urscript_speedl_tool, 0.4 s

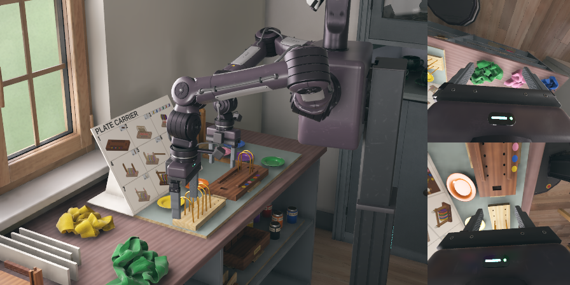R 32 826 1933, -4 100 -9, 88 -1 -48, 71. L -68 688 1349, 0 100 0, -31 0 -95, 110. Base. Camera 973, 0 36 93, 100 0 0

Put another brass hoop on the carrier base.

speedl(in_tool([-0.222, -0.001, 0.027, 0.01, -0.06, -0.02]), a=5) # right
rq_move(90) # right
speedl(in_tool([0.000, 0.000, 0.000, 0.00, 0.00, 0.00]), a=5) # left
rq_move(0) # left
set_base([0.000, 0.000, 0.000])
